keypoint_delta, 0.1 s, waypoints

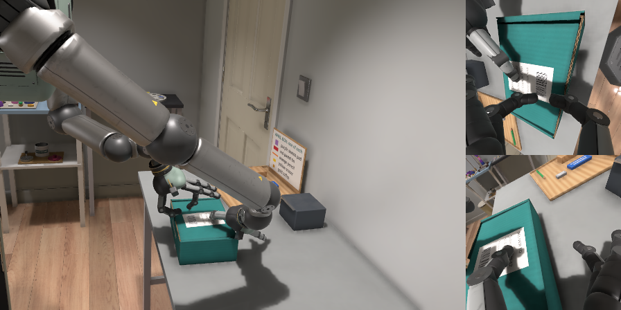R 50 624 1102, -21 56 80, 96 26 7, 100, tips 0 -60 145, 23 102 129, 0 57 146, -23 102 129. L -89 591 1086, 44 89 12, -86 46 -23, 16, tips 0 18 129, 23 -103 129, 0 -16 130, -23 -102 129. Base. Camera 695, 3 35 94, 100 -8 0

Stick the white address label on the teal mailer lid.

R502501499511505501492496500t500510501i500499501m500500500r500499501 L498499503497501499505497501t500502500i500501500m500498500r500500500 B500500500
